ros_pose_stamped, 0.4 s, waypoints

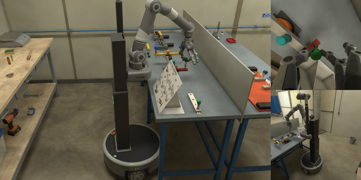R 515 112 222, 2 -2 -100, 63 -78 3, 22, tips 0 -24 175, 30 96 176, 0 22 177, -30 105 172. Base. Camera -217 -1758 1078, 12 85 -51, 99 -15 -1
pose: {position: {x: 0.5154, y: 0.1116, z: 0.2217}, orientation: {x: 0.943, y: 0.332, z: 0.004, w: 0.012}}
gripper: {position: 0.0221}
thumb: {thumb_x: 0.0000, thumb_y: -0.0238, thumb_z: 0.1751}
index: {index_x: 0.0303, index_y: 0.0958, index_z: 0.1756}
middle: {middle_x: 0.0000, middle_y: 0.0216, middle_z: 0.1774}
ring: {ring_x: -0.0303, ring_y: 0.1046, ring_z: 0.1725}
base: {forward: 0.0000, left: 0.0000, turn_left: 0.000}

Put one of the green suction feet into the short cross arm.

pose: {position: {x: 0.5162, y: 0.1102, z: 0.2192}, orientation: {x: 0.943, y: 0.333, z: 0.005, w: 0.012}}
gripper: {position: 0.0073}
thumb: {thumb_x: 0.0000, thumb_y: -0.0014, thumb_z: 0.1664}
index: {index_x: 0.0303, index_y: 0.0954, index_z: 0.1758}
middle: {middle_x: 0.0000, middle_y: -0.0133, middle_z: 0.1604}
ring: {ring_x: -0.0303, ring_y: 0.1079, ring_z: 0.1699}
base: {forward: 0.0001, left: 0.0000, turn_left: 0.000}
